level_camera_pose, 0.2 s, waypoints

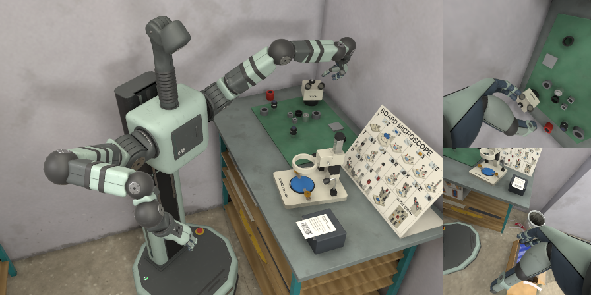R -169 955 754, -32 88 36, 93 35 -3, 81, tips 13 -10 103, 18 89 104, 3 90 105, -11 90 102. L 421 916 1552, -58 74 33, -79 -43 -43, 53, tips 13 -7 104, 20 -72 105, 5 -72 105, -8 -34 55. Base. Camera 1209, -2 64 77, 100 4 0
R458739438468588536593535497081t500500500i500500500m500500500r500500500 L605729638442574533421457457053t500500500i500500500m500500500r500500500 B500500500

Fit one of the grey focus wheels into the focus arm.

R458739439468588536593535497081 L605753650444573540425476438053
